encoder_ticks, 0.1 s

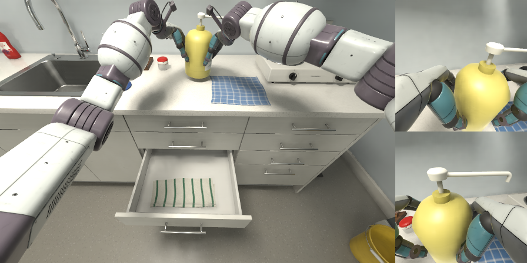R joints 122 28 -87 71 63 -52 85, 1031 -46 1025, 20 52 -83, 93 -38 -2, 86, tips 7 8 152, 21 120 152, 4 110 154. L joints 101 13 -30 57 51 -71 31, 1044 46 1036, -1 -56 -83, -100 1 0, 83, tips 11 -13 153, 21 -120 153, 4 -111 154. Torso joints 368. Base. Head 0 46. Camera 240 0 1318, 69 0 -72, 0 -100 0
3441,2371,1060,2857,2768,1456,3016,86,7,8,152,21,120,152,4,110,154,3199,2191,1712,2695,2629,1242,2402,83,11,-13,153,21,-120,153,4,-111,154,368,0,0,2048,2049,2571

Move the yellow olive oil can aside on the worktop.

3443,2325,1063,2818,2775,1479,2997,71,21,36,151,29,92,154,5,101,154,3216,2187,1723,2651,2668,1246,2339,68,22,-30,153,29,-96,155,6,-103,154,366,0,0,2048,2050,2571
